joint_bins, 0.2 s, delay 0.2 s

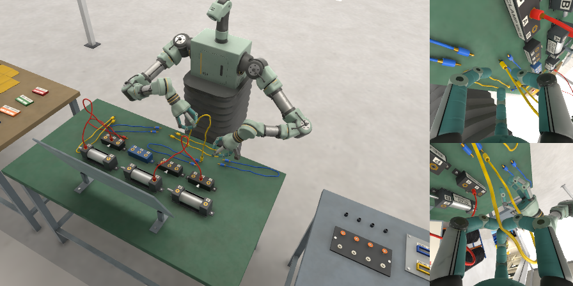R joints 62 23 -56 121 -131 91 124, 414 68 260, 5 70 -71, -45 65 61, 7, tips 0 -12 132, 10 4 132, -10 6 132. L joints 21 58 -34 131 94 -78 -116, 380 180 112, 21 -57 -79, 95 -7 31, 41, tips 0 28 146, 25 -14 147, -25 -15 146. Torso joints 436. Base. Camera 1334 586 1234, -64 -28 -71, -45 89 6

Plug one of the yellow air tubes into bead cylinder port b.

128 128 128 128 128 128 128 0 128 128 128 128 128 128 128 128 128 128 111 117 122 107 121 134 72 128 128 128 128 128 128 128 128 128 128 128 128 128
